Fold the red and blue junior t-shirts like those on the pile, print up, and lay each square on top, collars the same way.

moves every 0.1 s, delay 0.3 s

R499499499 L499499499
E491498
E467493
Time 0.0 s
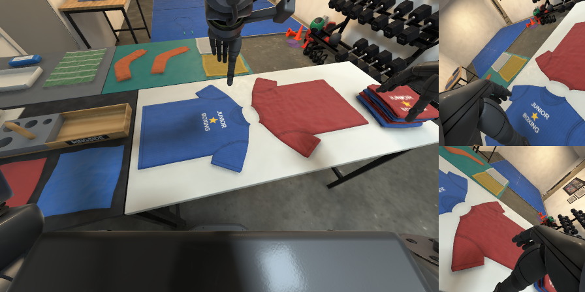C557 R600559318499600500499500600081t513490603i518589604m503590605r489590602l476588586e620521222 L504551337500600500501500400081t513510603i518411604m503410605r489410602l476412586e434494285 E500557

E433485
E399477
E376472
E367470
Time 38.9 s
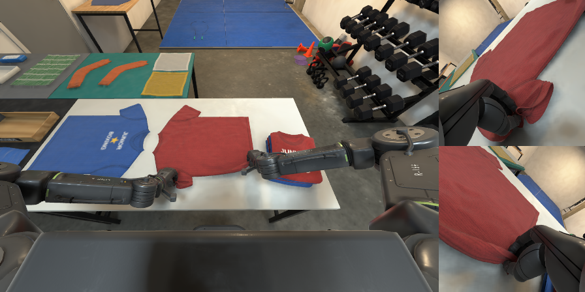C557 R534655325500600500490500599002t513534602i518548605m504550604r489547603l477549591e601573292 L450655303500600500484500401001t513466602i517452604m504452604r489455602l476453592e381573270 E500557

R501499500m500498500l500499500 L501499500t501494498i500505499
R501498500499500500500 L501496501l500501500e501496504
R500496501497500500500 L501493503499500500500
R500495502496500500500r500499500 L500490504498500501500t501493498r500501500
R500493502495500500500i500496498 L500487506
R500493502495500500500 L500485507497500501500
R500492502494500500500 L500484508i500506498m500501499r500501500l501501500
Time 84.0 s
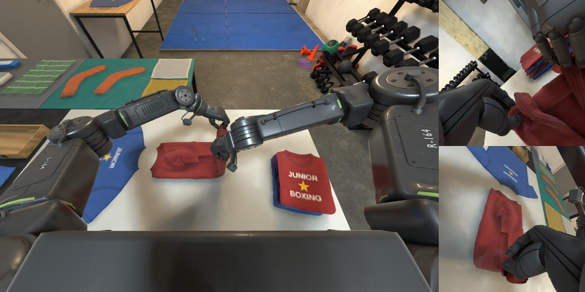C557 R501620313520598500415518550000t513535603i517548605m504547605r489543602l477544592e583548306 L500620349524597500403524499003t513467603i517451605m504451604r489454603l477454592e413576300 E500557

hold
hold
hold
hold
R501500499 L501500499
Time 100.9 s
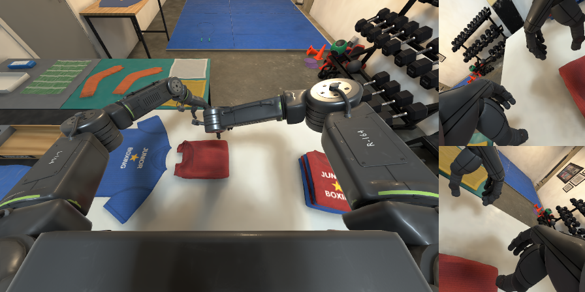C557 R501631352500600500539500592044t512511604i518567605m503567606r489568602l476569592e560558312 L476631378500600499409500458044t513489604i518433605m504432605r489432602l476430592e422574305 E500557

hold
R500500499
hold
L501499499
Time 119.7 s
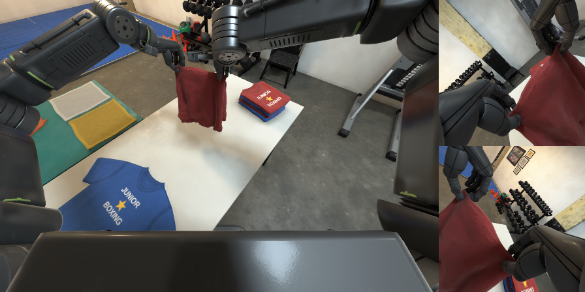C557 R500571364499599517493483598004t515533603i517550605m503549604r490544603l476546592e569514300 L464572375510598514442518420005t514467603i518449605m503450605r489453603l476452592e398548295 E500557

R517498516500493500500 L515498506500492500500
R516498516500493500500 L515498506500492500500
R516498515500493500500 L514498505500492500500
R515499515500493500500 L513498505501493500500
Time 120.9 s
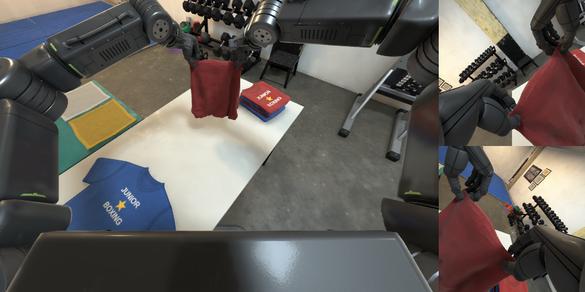C557 R514570380495599516470483594004t515533603i517550605m503549604r490544603l476546592e580522301 L476571382507599516463517409005t513467603i518449605m503450605r489453603l476452592e410544302 E500557

Re501506502 L505499501
R503499502
hold
hold
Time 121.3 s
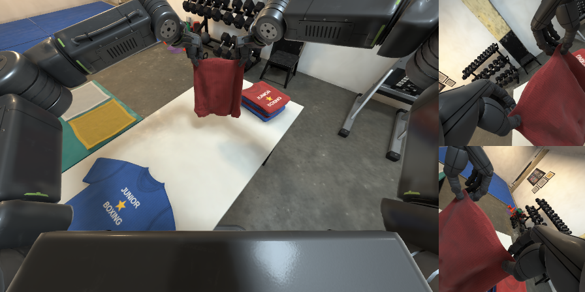C557 R517570383494599516465483592004t515533603i517550605m503549604r490544603l476546592e581523301 L479571383506599516467517407005t513467603i518449605m503450605r489453603l476452592e413543304 E500557

hold
hold
hold
hold
hold
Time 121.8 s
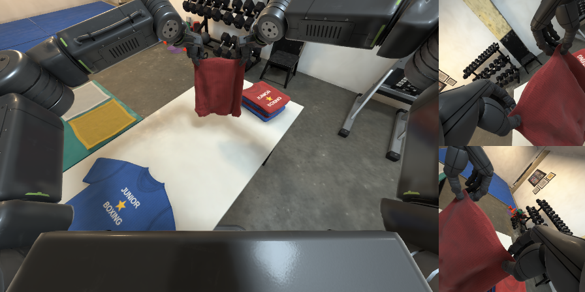C557 R517570383494599516465483592004t515533603i517550605m503549604r490544603l476546592e581523301 L479571383506599516467517407005t513467603i518449605m503450605r489453603l476452592e413543304 E500557

hold
hold
hold
hold
B500498501
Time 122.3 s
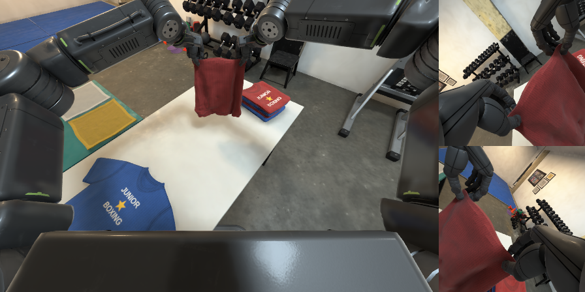C557 R517571383494599516465483592004t515533603i517550605m503549604r490544603l476546592e581523301 L479571383506599516467517407005t513467603i518449605m503450605r489453603l476452592e413543304 E500557

B501494503
B502488507
B503481510
B504475513
B506470516
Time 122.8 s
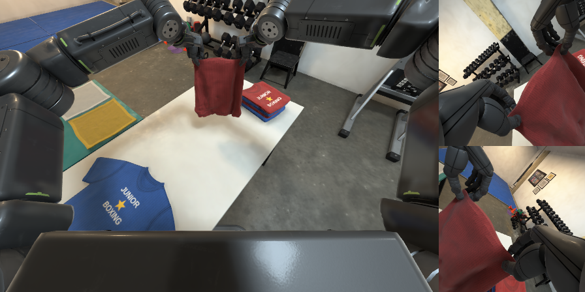C557 R517570383494599516465483592004t515533603i517550605m503549604r490544603l476546592e582523301 L479571383506598516467517407005t513467603i518449605m503450605r489453603l476452592e414543304 E500557

B507465520
B507459523
B508454525
B509450527
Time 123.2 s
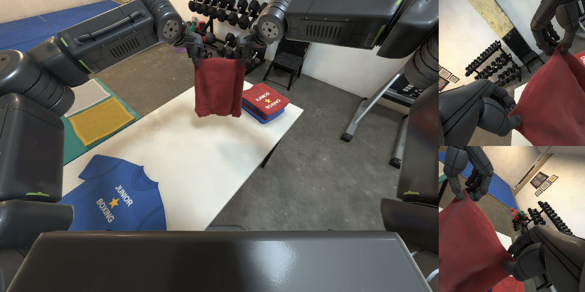C557 R517570383494599516465483592004t515533603i517550605m503549604r490544603l476546592e581523301 L479571383506599516467517407005t513467603i518449605m503450605r489453603l476452592e413543304 E500557

R503499498 B510446529
B511442532
Rm501497500 B512438534
B513435536
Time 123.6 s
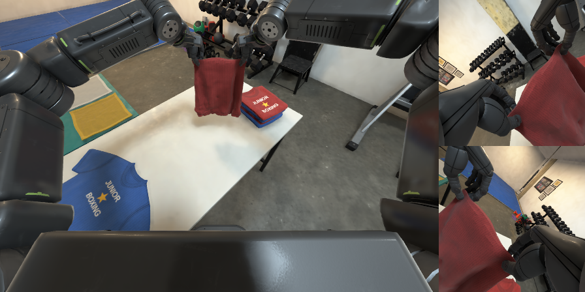C557 R517570383494599516465483592004t515533603i517550605m503549604r490544603l476546592e581523301 L479571383506599516467517407005t513467603i518449605m503450605r489453603l476452592e413543304 E500557

B514432537
Ri500492498m500497499l500499500 B514430538
Rr500499499 B514429539
B514428540
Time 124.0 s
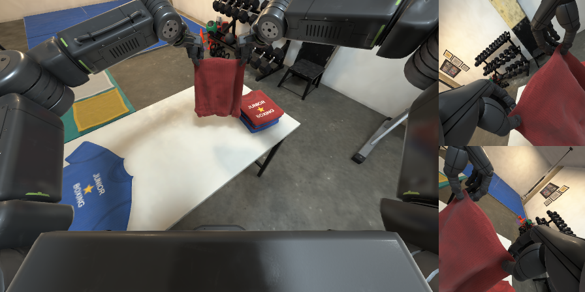C557 R517570383494599516465483592003t515533603i517550605m504548605r490544603l476546592e581523301 L479571383506599516467517407005t513467603i518449605m503450604r489453603l476452592e413543304 E500557

Ri500492497 B515426540
B515426540
B514426540
B514428540
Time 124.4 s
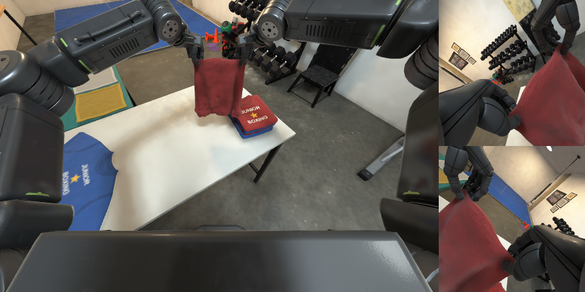C557 R517570383494599516465483592003t515533603i518549606m503548605r490543602l476545592e581523301 L479571383506599516467517407005t513467603i518449605m503450604r489453603l476452592e413543304 E500557

B514429540
B514430538
L498500499 B513432537
B513435536
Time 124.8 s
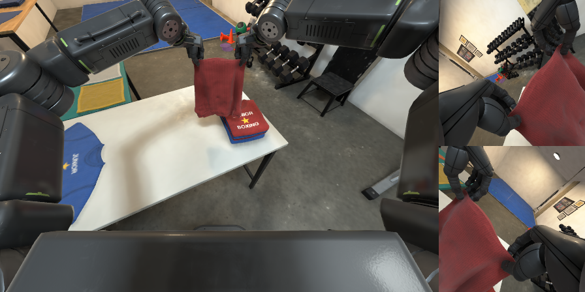C557 R517570383494599516465483592003t515533603i518549606m503548605r490543602l476545592e580523301 L479570383506599516467517407005t513467603i518449605m503450604r489453603l476452592e413543304 E500557

B512438534
B511442532
B510446530
B510450527
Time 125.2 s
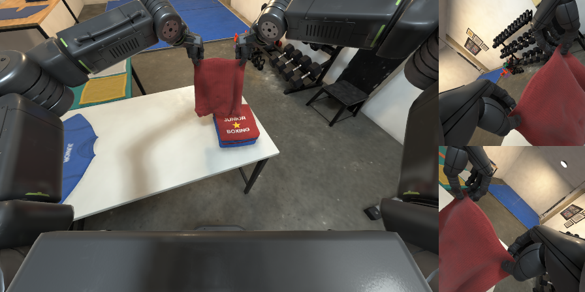C557 R517571383494599516465483592003t515533603i518549606m503548605r490543602l476545592e580523301 L479571383506599516467517407005t513467603i518449605m503450604r489453603l476452592e412543304 E500557

B509454525
B507459522
B506464519
B505470516
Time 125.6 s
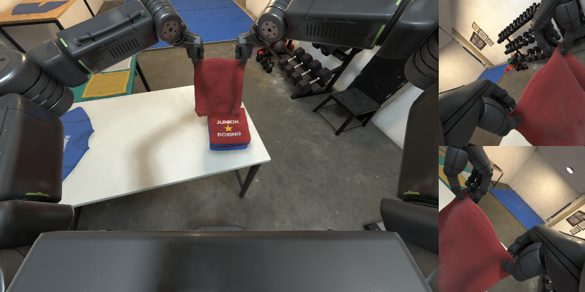C557 R517570383494599516465483592003t515533603i518549606m503548605r490543602l476545592e580523301 L479571383506599516467517407005t513467603i518449605m503450604r489453603l476452592e412543304 E500557

B504476514
B503482511
B502488507
B501493503
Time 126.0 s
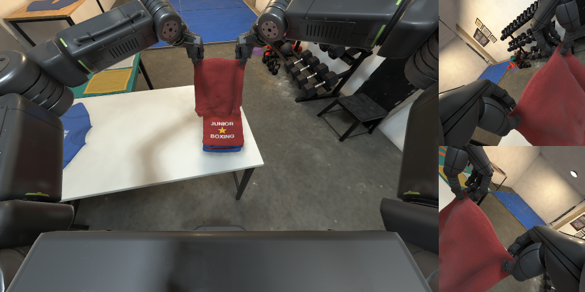C557 R517571383494599516465483592003t515533603i518549606m503548605r490543602l476545592e580523301 L479571383506599516467517407005t513467603i518449605m503450604r489453603l476452592e412543304 E500557

hold
hold
hold
hold
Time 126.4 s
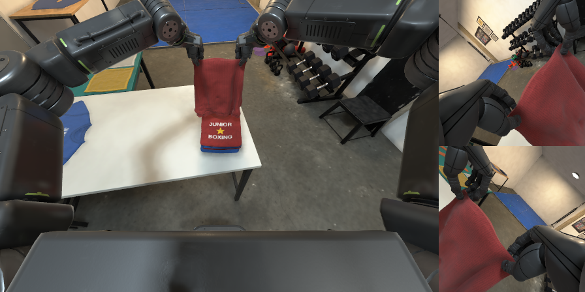C557 R517571383494599516465483592003t515533603i518549606m503548605r490543602l476545592e581523301 L479571383506599516467517407005t513467603i518449605m503450604r489453603l476452592e413543304 E500557

hold
hold
hold
hold
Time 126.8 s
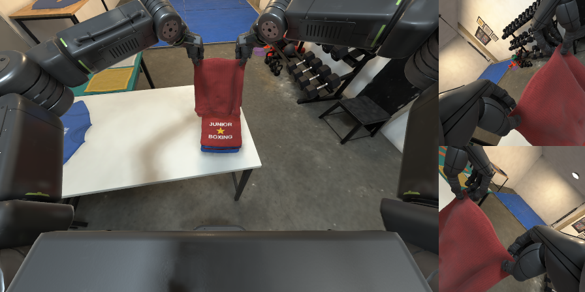C557 R517571383494599516465483592003t515533603i518549606m503548605r490543602l476545592e581523301 L479571383506599516467517407005t513467603i518449605m503450604r489453603l476452592e413543304 E500557

hold
hold
hold
hold
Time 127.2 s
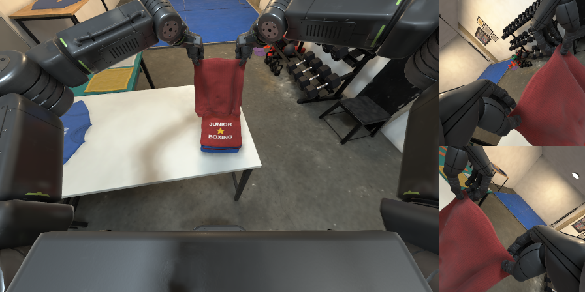C557 R517570383494599516465483592003t515533603i518549606m503548605r490543602l476545592e581523301 L479571383506599516467517407005t513467603i518449605m503450604r489453603l476452592e413543304 E500557

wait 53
R500499502 L500499502
R501499505 L500499505
R501500509 L501499509
R501500511 L501500511
R501500512 L501500512
